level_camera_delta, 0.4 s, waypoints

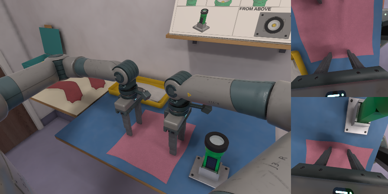R 78 539 440, 0 100 0, -52 0 -86, 65. L -88 537 542, 0 100 0, -51 0 -86, 64. Base. Camera 560, -4 58 81, 100 8 0

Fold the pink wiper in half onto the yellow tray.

R500510500501501500500 L498512500500501501499 B500500500
